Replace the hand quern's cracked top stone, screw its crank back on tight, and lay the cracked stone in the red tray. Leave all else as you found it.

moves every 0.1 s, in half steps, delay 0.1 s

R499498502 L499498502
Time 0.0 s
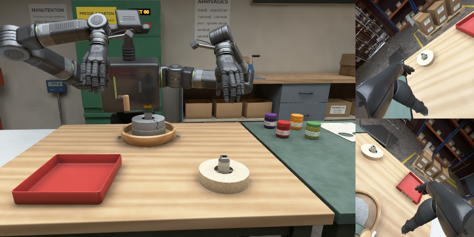C516 R439525444500600500511500401096t515488623i521606624m504606625r487607622l472604602e358490464 L539533445500600500489500599096t515512623i521394624m504394625r487393622l472396602e576530521

hold
Ri501500500r500489501l500498501
R496498502i502500500m501500500r500458494l502476507 L496496502
Ri502500500m502500500r502437467l506446496
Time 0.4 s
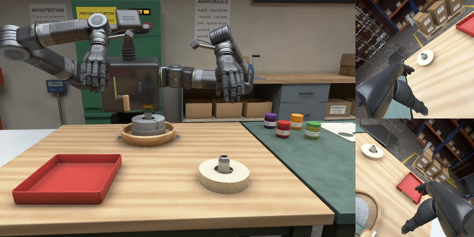C516 R439525444500600500511500401096t515488623i522605624m504606625r487598622l472602604e358490464 L540533445500600500489500599096t515512623i521394624m504394625r487393622l472396602e576530521

Rm502500500r503451448l507440468
Rr502479458l505463455
Rl501490466
hold
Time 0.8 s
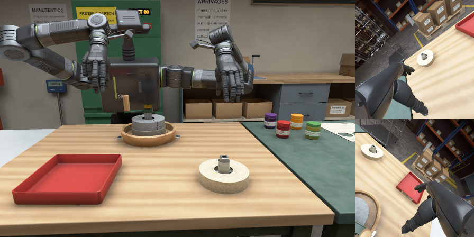C516 R439525444500600500511500401096t515488623i523606624m506606625r490540572l479537569e358490464 L539533445500600500489500599096t515512623i521394624m504394625r487393622l472396602e576530520

Rr500500498l500502495
R498492503r500500498l500501497 L498492503
R497478505498500499500r500500498l501500498e504494498 L498476503498500499500e495492497
R498460506r500500498e504484501 L497458505e492478497
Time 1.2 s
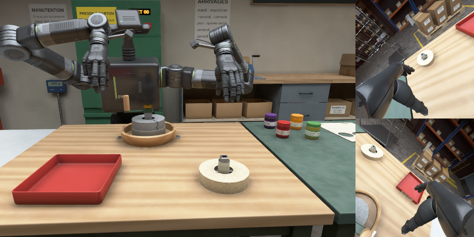C516 R439524445500600500511500401096t515488623i523606624m506606625r490539569l478539560e358490464 L539532446500600500489500599096t515512623i521394624m504394625r487393622l472396602e576530520

R498446506r500500498e504470505 L497444505e489464498
R497442505e504464508 L498440506e488460492
R497442501r500501499e503462509 L499440502e488460492
R498452499e503464509 L498452499500500500500e489462498
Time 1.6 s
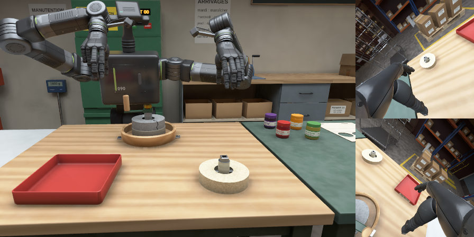C516 R439515445500600500511499401096t515488623i523606624m506606625r490539567l479539560e358484465 L539523446500600499489501599096t515512623i521394624m504394625r487393622l472396602e574524519

R498456499e502464508 L498456499e492462502
R497454501e502462508 L497454501e492460502
R496456502e502462508 L496454502e491462499
R497458501e502464508 L497458501e491464499
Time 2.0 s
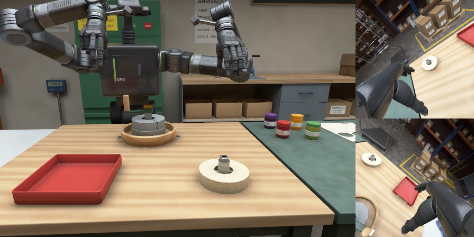C516 R439505445500600500511500401096t515488623i523606624m506606625r490540567l479539560e359477467 L540513446500600499489501599096t515512623i521394624m504394625r487393622l472396602e572516519

R498462499e503466507 L498462499e489468498
R498474499e501472503 L498474499e493472503
R498486499500500500500e502486501 Le495486504
R497498501 L497496501501500498500
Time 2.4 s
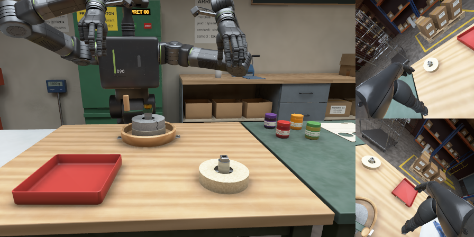C516 R439498444500600500511500401096t515488623i523606624m506606625r490540567l479539560e359470469 L540506445500600499489501599096t515512623i521394624m504394625r487393622l472396602e570509519

hold
L497494501500500500500
L496494502
hold
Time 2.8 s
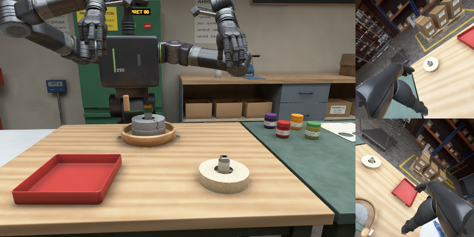C516 R439498444500600500511500401096t515488623i523606624m506606625r490540567l479539560e359470468 L540506445500600500489500599096t515512623i521394624m504394625r487393622l472396602e570509519

L504496505
L514496507
L533496512
L553498518
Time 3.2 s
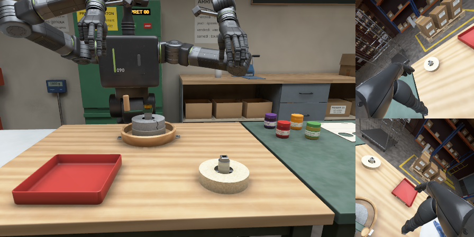C516 R439498444500600500511500401096t515488623i523606624m506606625r490540567l479539560e359470468 L542506446500600500489500599096t515512623i521394624m504394625r487393622l472396602e570509520

L568498523
L576496526
R496496502 L578496527
L573496524
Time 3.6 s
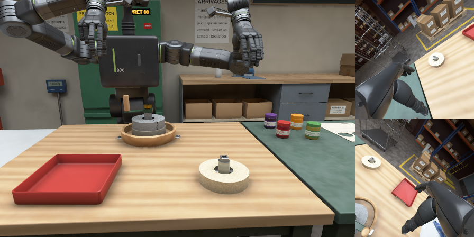C516 R439498444500600500511500401096t515488623i523606624m506606625r490540567l479539560e359470468 L556506450500600500489500599096t515512623i521394624m504394625r487393622l472396602e574508529

L561496521
L542498516
L525496509
hold
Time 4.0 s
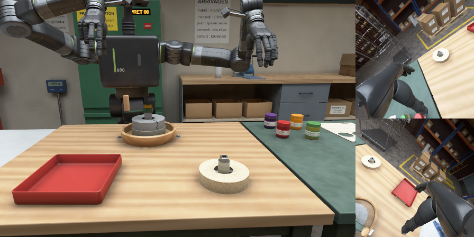C516 R439498444500600500511500401096t515488623i523606624m506606625r490540567l479539560e359470469 L567506454500600500489500599096t515512623i521394624m504394625r487393622l472396602e577506538

L501496503
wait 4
R498496503 L496496502
R495496504
hold
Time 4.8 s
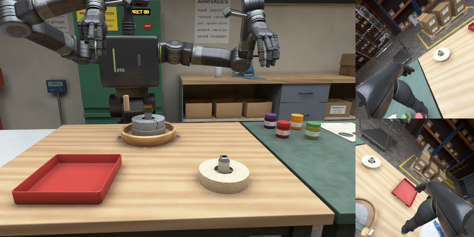C516 R439498444500600500511500401096t515488623i523606624m506606625r490540567l479539560e359470469 L568506454500600500489500599096t515512623i521394624m504394625r487393622l472396602e577505539

L496496502
hold
R499498502
hold
R501498503501500498500
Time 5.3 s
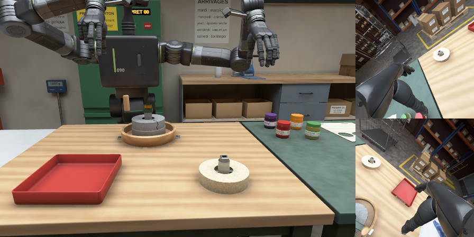C516 R439497445500600500511500401096t515488623i523606624m506606625r490540567l479539560e359469469 L568506454500600500489500599096t515512623i521394624m504394625r487393622l472396602e577505539

R506502506503500495500
R514506512508502491500
R522510517512502486500e506498499
R531512523516504479500e503498499
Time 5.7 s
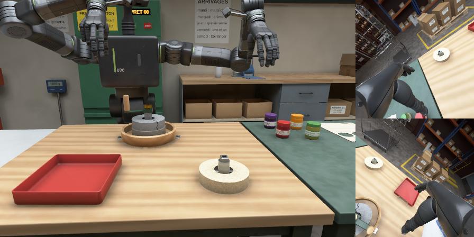C516 R441499446504600504510503401096t515488623i523606624m506606625r490540567l479539560e359470468 L568506454500600500489500599096t515512623i521394624m504394625r487393622l472396602e577505539

R538514530519506474500e504502498
R547516538526508472500e508504496
R555516544534510467500e511504495
R562512551540514462500e513506494
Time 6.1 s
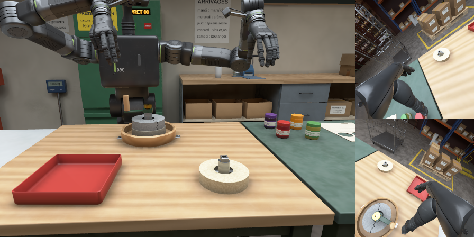C516 R450502453522596518508517402096t515488623i523606624m506606625r490540567l479539560e360470468 L568506454500600500489500599096t515512623i521394624m504394625r487393622l472396602e577505539

R565508557545518460500e509508494
R567504566554522459500e512510493
R569496570562526460500e512508493
R569488570570530460500e514510493
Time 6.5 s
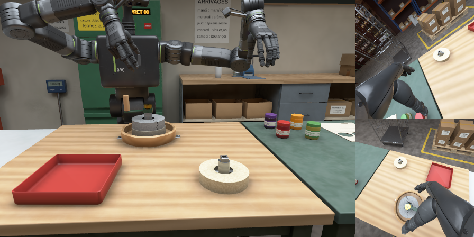C516 R465503466550576542504547412096t515488623i523606624m506606625r490540567l479539560e362472467 L568506454500600500489500599096t515512623i521394624m504394625r487393622l472396602e577505539

R569478567579536461500e512510493
R568468564589540463500e514512493
R566460556597544468500e515516491
R564452545604548473500e515516491
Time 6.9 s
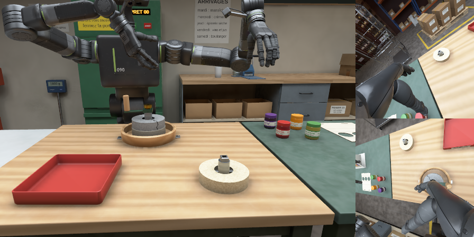C516 R481496479577530556503587450096t515488623i523606624m506606625r490540567l479539560e365473465 L568506454500600500489500599096t515512623i521394624m504394625r487393622l472396602e577505539

R558448531612550478500e517514492
R556446517619552483500e517514492
R550450500629554487500e519516493
R547456483634552493500e522518493
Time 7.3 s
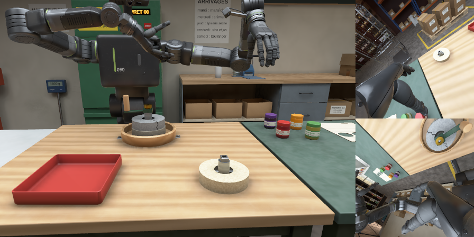C516 R493486484593487534509599514096t515488623i523606624m506606625r490540567l479539560e368476464 L568506454500600500489500599096t515512623i521394624m504394625r487393622l472396602e577505539

R542468465638550495500
R536480452640550499500
R530496440646552500500
R524508427647552499500
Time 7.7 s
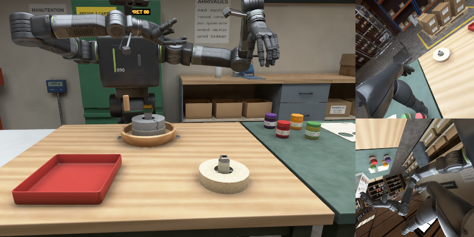C516 R503479474594481471534538586096t515488623i523606624m506606625r490540567l479539560e372479462 L568506454500600500489500599096t515512623i521394624m504394625r487393622l472396602e577505539

R513518411643556494500
R502524403633560492500
R494526415623560492500
R494524448613556493500e523492498
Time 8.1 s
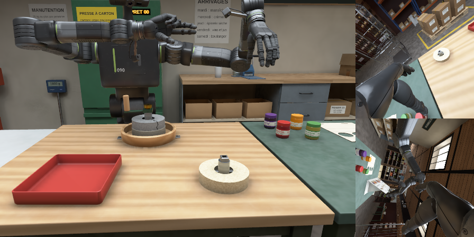C516 R505484457578520440563464569096t515488623i523606624m506606625r490540567l479539560e375482461 L568506454500600500489500599096t515512623i521394624m504394625r487393622l472396602e577505539

R494524477604552494500e531476501
R491528499593550497500e532470502
R484534506587552500500e534468506
R476542515579554504500e536466507
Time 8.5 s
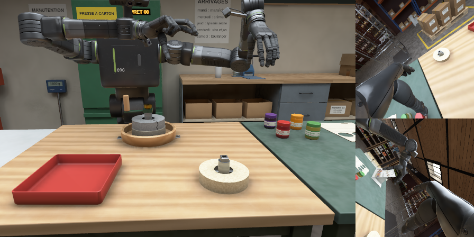C516 R503493450555566449574433493096t515488623i523606624m506606625r490540567l479539560e380479461 L568506454500600500489500599096t515512623i521394624m504394625r487393622l472396602e577505539

R467548521574554508500e533468508
R462550528566554510500e535468509
R457544532557552511500e532470509
R452542536548550515500e528472509
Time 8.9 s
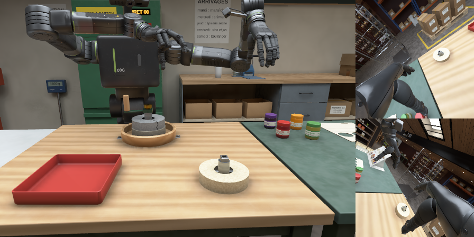C516 R496504454536589471563454438096t515488623i523606624m506606625r490540567l479539560e385474462 L568506454500600500489500599096t515512623i521394624m504394625r487393622l472396602e577505538

R447540537543548519500e526478508
R447532537536546519500e528472511
R445526536528544519500
R449522534521538519500
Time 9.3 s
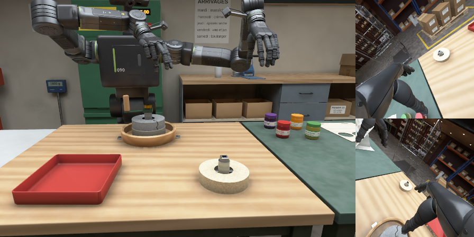C516 R486512462519598489541482410096t515488623i523606624m506606625r490540567l479539560e390469464 L568506454500600500489500599096t515512623i521394624m504394625r487393622l472396602e577505539

R452516529517532518500
R458512527513528516500
R463506523510524514500
R468504520507520512500
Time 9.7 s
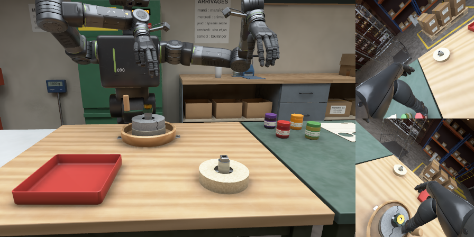C516 R477516467507600497523495403096t515488623i523606624m506606625r490540567l479539560e393466465 L568506454500600500489500599096t515512623i521394624m504394625r487393622l472396602e577505538

R474502514503514509500
R483502511503510507500
R491500506
R495498504
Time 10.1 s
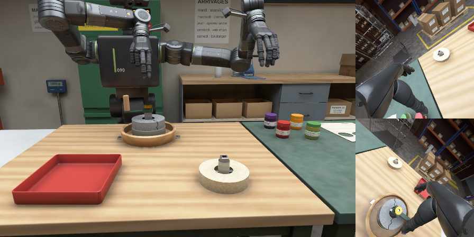C516 R472517471500600500511500401096t515488623i523606624m506606625r490540567l479539560e395465466 L568506454500600500489500599096t515512623i521394624m504394625r487393622l472396602e577505538

hold
hold
R497492501500510500500t500501500i500495501m500498500e511476512
R497490501500524500500t500507501i500490501m500493500e522460522
R499502502500540500500t500512501i500486501m500488500e539456528
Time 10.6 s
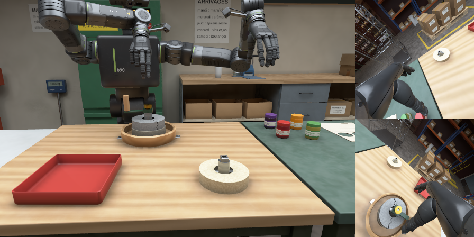C516 R471516471500600500509500400096t515488623i523604625m506606625r490540567l479539560e395463467 L568506454500600500489500599096t515512623i521394624m504394625r487393622l472396602e577505539

R499528502500556500500t500514501i501488500m500488500
R497560501500570500500t500511500i501489500m500488500e572512511
R497586501500576500500t500511500i500489500m500488500e579536504
R497592501499574502500t500513500i500489500m500488500
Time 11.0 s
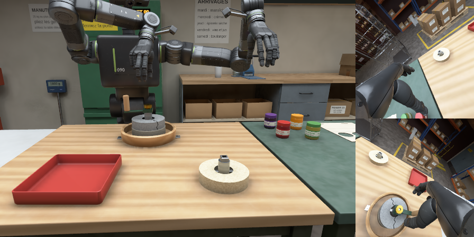C516 R472521471500600500473500404071t515503624i524587626m506591625r490540567l479539560e404459470 L568506454500600500489500599096t515512623i521394624m504394625r487393622l472396602e577505539

R497582501500564500500t500511500i500495500m500489500e559564494
R497564501500544500500t500504500i500496500m500495500e538572486
R497544501500524500500t500503500m500497500e521552490
R497522501t500503500i500496500m500498500r500500499l500500499e512528496
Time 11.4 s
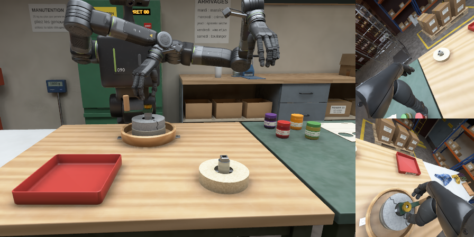C516 R472538471500600500435500424047t515516624i524578626m506578625r490540567l479539560e415471469 L568506454500600500489500599096t515512623i521394624m504394625r487393622l472396602e577505539

Rt501514498i499492499m500492498r500500497l500501498
Rt500502500i500499500m500498500r500500499l500501500
Rt500497500i500503500m500502500r500500501l500500501
hold
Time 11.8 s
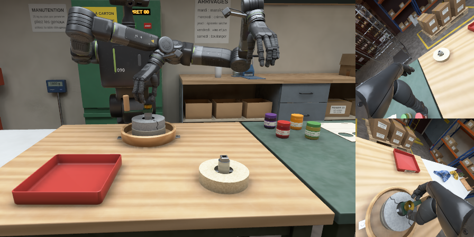C516 R472541471500600500432500427033t516524624i523571625m506572624r490540565l479539559e416474468 L568506454500600500489500599096t515512623i521394624m504394625r487393622l472396602e577505538

R496504502
R497512501e505520496
R499520502e504530493
R499522502e506534494
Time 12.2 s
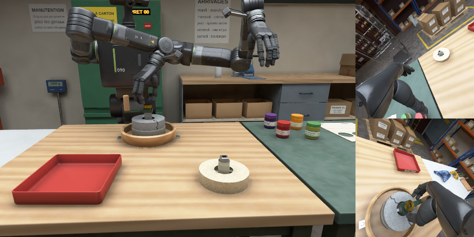C516 R471542471500600500432500426043t515518624i524576625m506576625r490540566l479539560e416476468 L568506454500600500489500599096t515512623i521394624m504394625r487393622l472396602e577505539

R499520502e507524497
Re507514500
hold
hold
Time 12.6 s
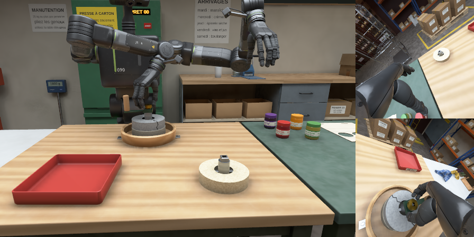C516 R472546471500600500432500426043t515518624i524576625m506576625r490540566l479539560e417481467 L568506454500600500489500599096t515512623i521394624m504394625r487393622l472396602e577505539

Rt500503500i500497500m500498500
Rt500505500i500495500m500496500
Ri500495500m500496500
Rt500504500i500495500m500496500
Rt500503500i500495500m500496500
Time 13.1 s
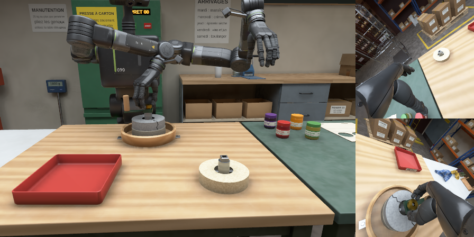C516 R472546471500600500432500426035t515522624i524571625m506573625r490540566l479539560e417481467 L568506454500600500489500599096t515512623i521394624m504394625r487393622l472396602e577505539

Rt500503500i500495500m500496500
Rt500503500i500495500m500496500
Rt500504500i500495500m500496500
Rt500499500i500500499m500496500
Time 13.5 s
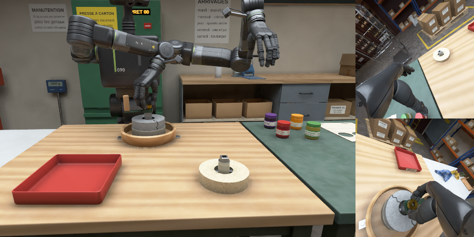C516 R472546471500600500432500426027t515525624i524566626m506567625r490540566l479539560e417481467 L568506454500600500489500599096t515512623i521394624m504394625r487393622l472396602e577505539

R499498502500498500500i500500499m500496500
R499498502500484500500t500507499i499495499m500498500
R498498503500470500500t501519496i499489498m500494497r500500497l500500498
R498498503498454499500t501519495i499489497m500493496l501500497e474510488
R497498501499444497500t501520494i498487496m500491496r500500497
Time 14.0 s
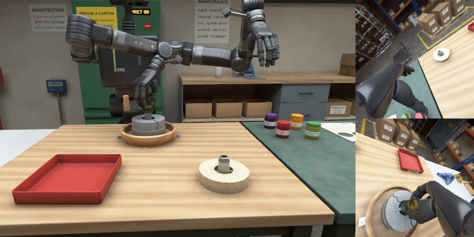C516 R472546471499600500440500420024t516526624i524565626m506565625r490540566l478539559e415480466 L568506454500600500489500599096t515512623i521394624m504394625r487393622l472396602e577505539

R500498500501438498500t501522493i498485496m500491497r500500497l501501497e459506485
R502498501500436500500t499525492i498483495m500491497r500500497e456518483
R502498501500436500500t497528490i498481494m500491497r500500497l500500498
R503498499501432498500t495528489i497480493m500491496r500500497l500500498
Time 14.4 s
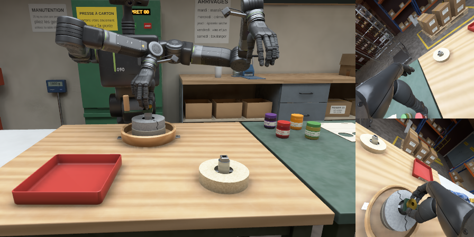C516 R471546471499600500476500403021t521528624i524566626m505562624r490540561l479540555e407482463 L568506454500600500489500599096t515512623i521394624m504394625r487393622l472396602e577505539

R503498499501416498500i496480493l500500498
R504498501499398497500t493527489r500501497l500501498
R503498502499384497500e395502493
R499498502500384500500t496525491i496483494m501491496l500501498
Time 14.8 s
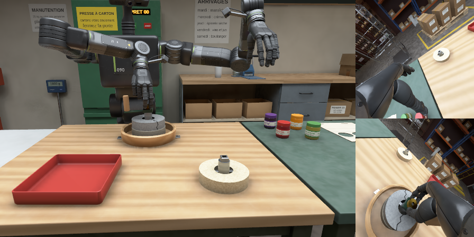C516 R472546471500600500532500405021t517528624i525565626m504563624r490540558l479540553e393483461 L568506454500600500489500599096t515512623i521394624m504394625r487393622l472396602e577505539

R497498501500392500500t500521493i497487495m502492497r500501499e407502503
R497498501501400498500t502524492i497485495m501490496l500501499
R497498501501408498500t502527490i496483494m501489495r499502499
R497498501501416498500t503528489m500488495
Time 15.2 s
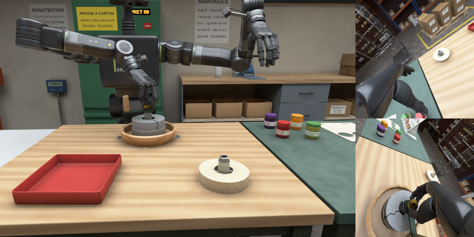C516 R472546471499600500584501445021t513528624i525564625m505564625r490541557l478541551e375483461 L568506454500600500489500599096t515512623i521394624m504394625r487393622l472396602e577505539

R497498501501422498500
R497496501501422498500
R498496499500422500500e510556492
R500498500500420500500i496482493
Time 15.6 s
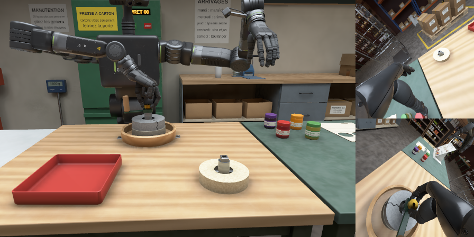C516 R472546471500600500600500507021t514528624i525564626m505564624r490543556l478542551e371486461 L568506454500600500489500599096t515512623i521394624m504394625r487393622l472396602e577505539

R499498502500410500500
R499498502500396500500
R499498502500388500500e587534495
R499498502500384500500
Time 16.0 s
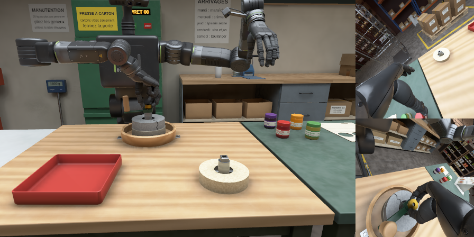C516 R472546471500600500578500562021t515528624i524565626m504564624r490543556l478542551e378498459 L568506454500600500489500599096t515512623i521394624m504394625r487393622l472396602e577505539

R499496502500382500500e612504504
R499496502500382500500e615488511
R499496502499382502500e615466518
R498496503497384501500i497480493m501489496
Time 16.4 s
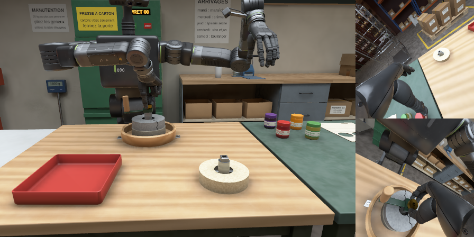C516 R472546471501600501510499600021t515528624i524565626m504564624r490543556l478542551e398500460 L568506454500600500489500599096t515512623i521394624m504394625r487393622l472396602e577505539

R498496503497398501500e583476523
R498496503499418502500
R498496503498446503500
hold
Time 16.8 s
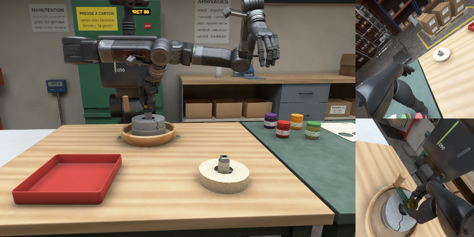C516 R472546471501600501444500583021t515528624i526564626m505564624r490543556l478542551e414496464 L568506454500600500489500599096t515512623i521394624m504394625r487393622l472396602e577505538

hold
hold
R498496503497498501500t501519495i496487496m501493498
R498496503497502501500t500504499i499497499m500498499
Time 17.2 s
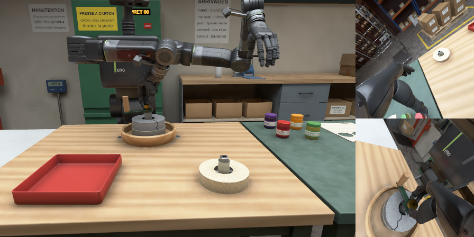C516 R472546471500600501436499577021t515528624i526564626m505564624r490543556l478542551e416495465 L568506454500600500489500599096t515512623i521394624m504394625r487393622l472396602e577505538

R498498503500524500500t500499500i500501500m500501500
R497498501500552500500t500499500i500501500m500502500e471504490
R497498501500584500500t500499500i500501500m500502500
R496498499500606500500t500499500i500502500m500503500e419506478
